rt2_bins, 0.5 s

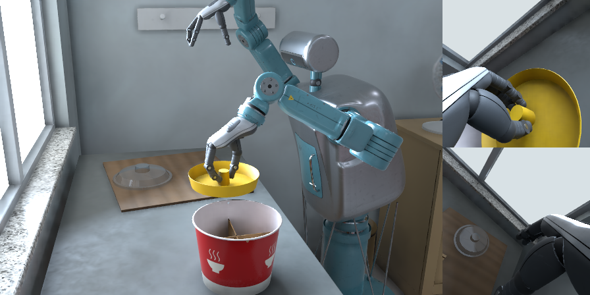R 506 -45 429, 0 0 -100, 100 0 0, 96, tips 15 -12 123, 21 106 124, 4 106 125. L 567 468 177, 1 -1 -100, -96 -27 0, 19, tips 15 -28 124, 24 -62 125, 7 -62 125. Base. Camera 774 1476 574, -19 -93 -31, -98 20 0

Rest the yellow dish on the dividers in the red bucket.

0 128 128 128 128 128 128 0 128 128 128 128 128 128 128 128 128 129 221 128 126 127 156 243 128 128 128 128 128 128 128 128 128 128 128 128
